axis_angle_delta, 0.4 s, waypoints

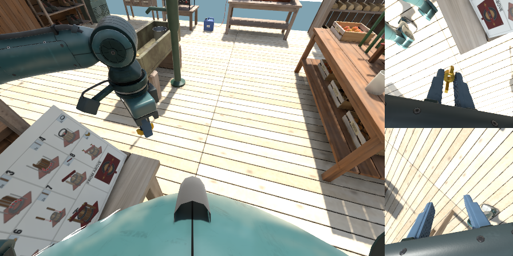R 337 -460 343, 35 0 -94, -77 -57 -28, 52. L 375 119 273, 0 0 -100, 82 57 0, 18. Base. Head 0 49. Camera 108 0 580, 66 0 -75, 0 -100 0

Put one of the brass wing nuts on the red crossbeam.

right position: 0.0 0.0 0.0; rotation: -0.36 0.39 0.85 0.8
left position: 0.0 0.0 0.1; gripper: 0.1
base: -6.0 -1.6 12.8
head: -0.1 -0.8
